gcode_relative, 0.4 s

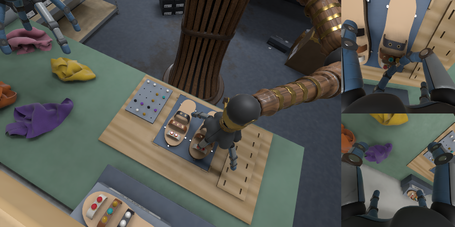R 555 -607 350, 28 1 -96, 47 87 14, 195, tips 0 -110 179, 109 0 179, 0 109 179, -109 0 179. L 738 10 96, 0 0 -100, -64 77 0, 16, tips 0 18 162, 131 0 169, 0 -18 162, -131 0 169. Camera 945 -174 743, -42 0 -91, -13 99 6

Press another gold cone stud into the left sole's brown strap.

T2 G91 G1 X-15.4 Y-19.2 Z13.7 A0.1 B0.0 C4.1 S21.7
T2 M100 (thumb) 0.0 1.2 0.7
T2 M100 (index) 8.8 0.0 -6.4
T2 M100 (middle) 0.0 -1.3 0.1
T2 M100 (ring) -9.2 0.0 -7.3
